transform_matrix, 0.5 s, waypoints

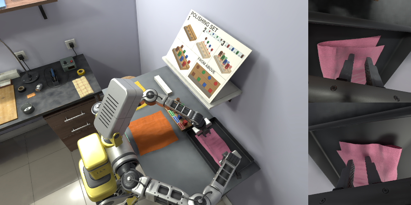R 594 -320 808, 43 21 -88, -90 0 -44, 24. L 592 -126 808, 43 -21 -88, 90 0 44, 24. Base. Camera 11 -500 1881, 30 55 -78, 88 -48 -1
right matrix: 0.093 -0.900 0.427 0.594 -0.977 -0.001 0.211 -0.320 -0.190 -0.437 -0.879 0.808; gripper: 0.024
left matrix: 0.088 0.900 0.428 0.592 0.978 0.004 -0.209 -0.126 -0.190 0.437 -0.879 0.808; gripper: 0.024
base: 0.000 0.000 0.000

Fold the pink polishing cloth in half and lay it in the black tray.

right matrix: 0.093 -0.901 0.425 0.602 -0.977 -0.001 0.211 -0.312 -0.190 -0.435 -0.880 0.806
left matrix: 0.087 0.900 0.427 0.582 0.978 0.003 -0.207 -0.120 -0.188 0.436 -0.880 0.806
